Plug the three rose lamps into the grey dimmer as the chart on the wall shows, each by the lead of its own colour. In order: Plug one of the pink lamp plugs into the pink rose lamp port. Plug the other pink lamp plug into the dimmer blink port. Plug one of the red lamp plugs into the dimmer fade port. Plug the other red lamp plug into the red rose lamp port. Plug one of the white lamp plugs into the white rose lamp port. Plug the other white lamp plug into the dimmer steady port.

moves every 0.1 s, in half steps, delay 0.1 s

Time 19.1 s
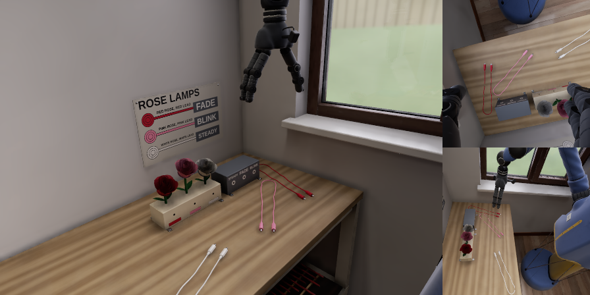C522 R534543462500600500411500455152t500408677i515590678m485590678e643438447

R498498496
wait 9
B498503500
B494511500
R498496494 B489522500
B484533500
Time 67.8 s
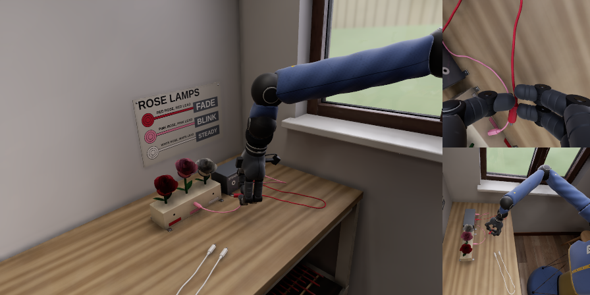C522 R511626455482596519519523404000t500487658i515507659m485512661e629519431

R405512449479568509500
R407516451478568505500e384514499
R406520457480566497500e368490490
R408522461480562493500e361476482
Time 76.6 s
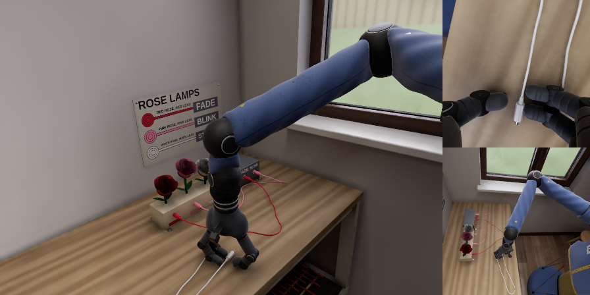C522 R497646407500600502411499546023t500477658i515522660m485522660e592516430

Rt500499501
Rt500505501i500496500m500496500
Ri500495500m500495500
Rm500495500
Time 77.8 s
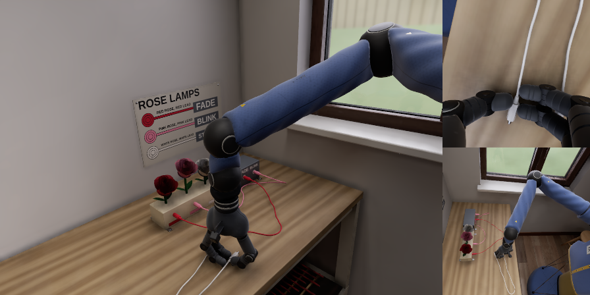C522 R497646407500600502411499546006t500484658i515513660m485512660e592516430

Ri500495500
Ri500496500
Ri500496500
Ri500496501
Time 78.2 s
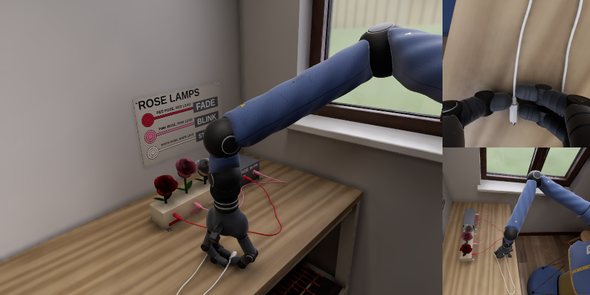C522 R497646407500600502411499546006t500483658i515508660m485514660e592516430

Rt500501500i500501500m500499500
Rt500504499i500499499m500497499
Rt500506498i500497498m500495498
R500500498t500506498
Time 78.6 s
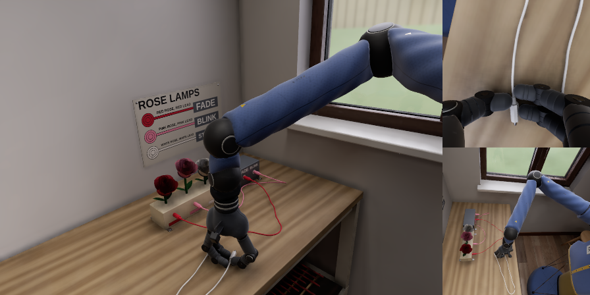C522 R497646407500600502411499546004t500483658i515506659m485514660e592516430

R500482500500498500500m500495498
R500462504504494502500t500505498
R503446514519484513500t500503499i500498499m500496499
R507442522535474526500t500502500i500499500m500497499e564458500
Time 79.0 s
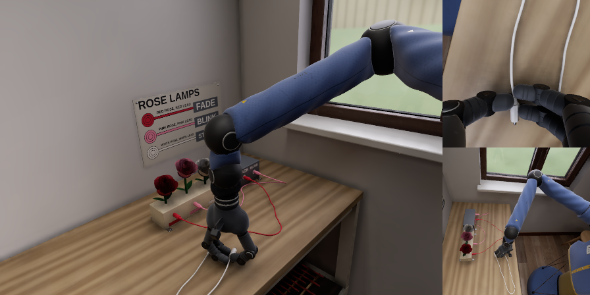C522 R497643408499600503410498544001t500486657i515505659m485513660e593514430

R510448533548468533500e578466500
R510456541558464535500t500504499i500497499m500495498e580476501
R509462551561462527500t500505498i500496498e568486500
R508466563563460516500t500505497m500495498e564502502
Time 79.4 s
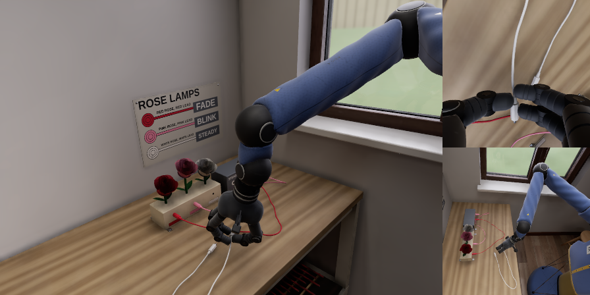C522 R498632416473591533407467516001t500485659i515505660m485513660e608506430

R508476575556456497500t500506497i500495498m500494498e564514502
R509484589547454479500e560508499
R507494597532454466500e546494497
R503504596514454457500t500507496m500494497e524476493
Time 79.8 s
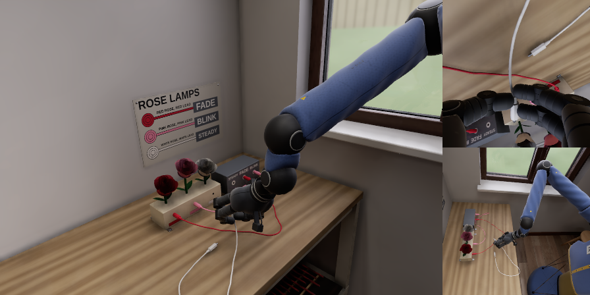C522 R500627430460574553409467477000t500486659i515504660m485512660e619505429

R499512588495458452500i500495497e502486496
R496516574477464451500e478496501
R492518564465470454500e448496501
R489518555458474458500e418496499
